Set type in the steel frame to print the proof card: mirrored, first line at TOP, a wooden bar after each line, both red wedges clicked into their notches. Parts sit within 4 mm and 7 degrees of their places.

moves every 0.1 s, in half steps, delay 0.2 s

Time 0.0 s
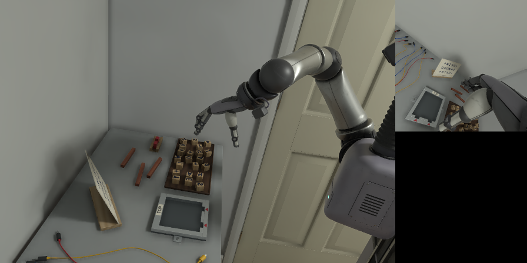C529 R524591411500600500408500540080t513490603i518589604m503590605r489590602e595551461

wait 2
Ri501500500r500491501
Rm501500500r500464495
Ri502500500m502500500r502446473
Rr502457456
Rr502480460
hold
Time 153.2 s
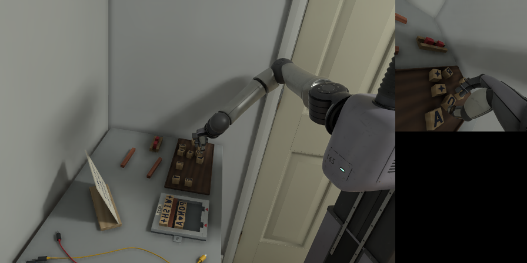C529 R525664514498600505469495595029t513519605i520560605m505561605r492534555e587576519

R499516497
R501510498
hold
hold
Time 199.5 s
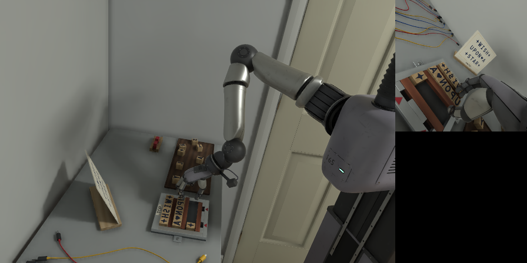C529 R516659438495600500400495496029t513518604i520560606m505560606r492534555e548562492

R490498624500488500500e586474555
R489500626500488500500e555454521
R487500629502488501500e536448505
R487502634502490501500e532460505
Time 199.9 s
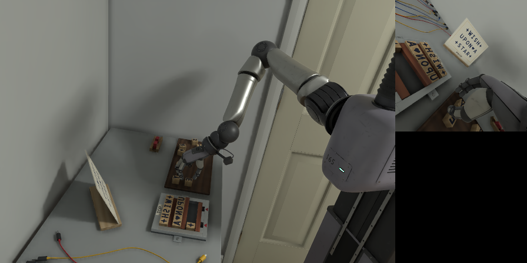C529 R514658458495600499401495489029t513518604i520560606m505560606r492534555e567561509

R490504631501490498500e536486514
R494506610501492498500e532500516
R496504586501494498500e521506512
R495504567503494499500e509504505
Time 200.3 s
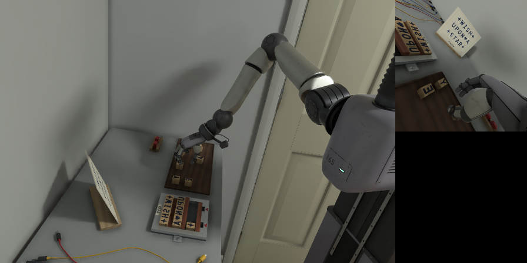C529 R511658483494600498402493482029t513518604i520560606m505560606r492534555e573554510

R495504560503494499500e503504502
R494504557e499508502
R495504560500496500500e496506500
R494504557500496500500
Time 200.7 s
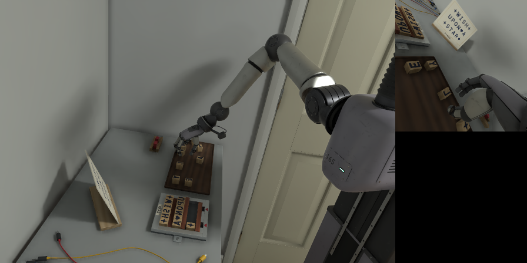C529 R511659497494600498403494478029t513518604i520560606m505560606r492534555e576555512

R496506558500494500500
R494506557500494500500
R494506566501492498500
R492506572500490500500
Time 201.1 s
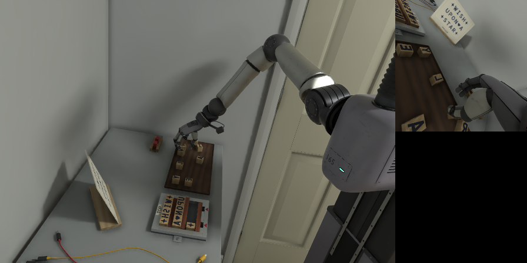C529 R510660507494600499403494475029t513518604i520560606m505560606r492534555e574555511

R495506564500490500500
R497504549500490500500
R499502530
R500500516
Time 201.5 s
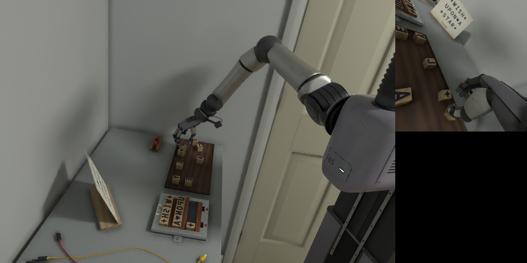C529 R508661519494600498405494470029t513518604i520560606m505560606r492534555e567557508

R500500507500498500500
hold
hold
hold
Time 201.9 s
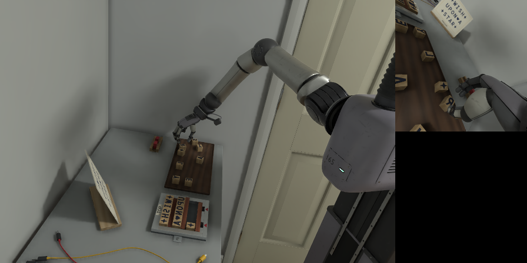C529 R508662523495600498406494467029t513518604i520560606m505560606r492534555e566559508

R501506498
R501514498500498500500
R501520498
R501522498
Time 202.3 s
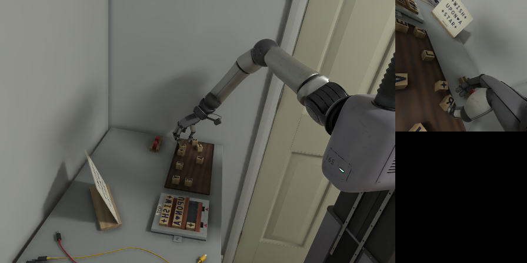C529 R508662524495600498406494467029t513518604i520560606m505560606r492534555e566560508

R501520498
R503516499
R503510499
hold
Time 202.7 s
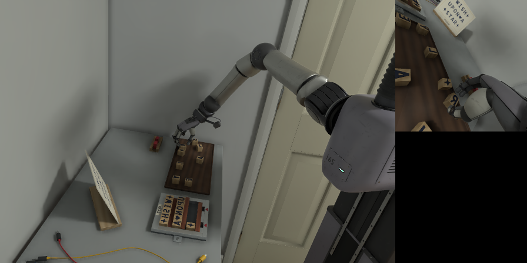C529 R508666524495600498406494466029t513518604i520560606m505560606r492534555e566564509

hold
Rt500504500i500495500m500495500
Rt500505500i500494500m500494500
Ri500494500m500494500
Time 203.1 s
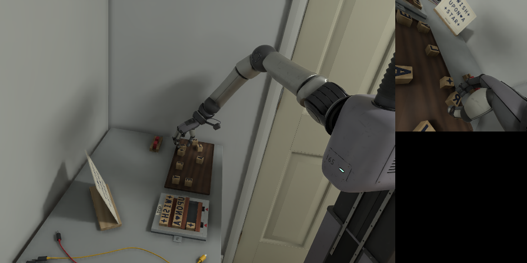C529 R508668524495600498406494466029t513518604i520560606m505560606r492534555e566565509

Rt500499500i500494500m500494500
Rt500503499i500498499m500498499
Rt501509498i499497499m500497498r500500498
Rt501511498
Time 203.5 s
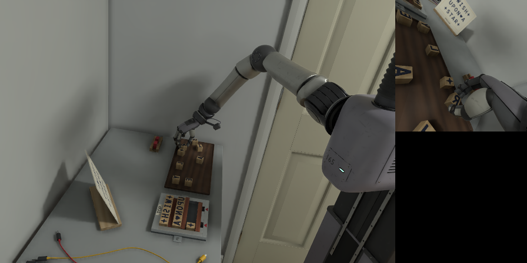C529 R508667524495600498406494466022t513520605i520555606m505555606r492534555e566565509

R500492496i499496499m500497499r500500497
R500482496
R499468497r500500498
R500458496m500496498r500500498
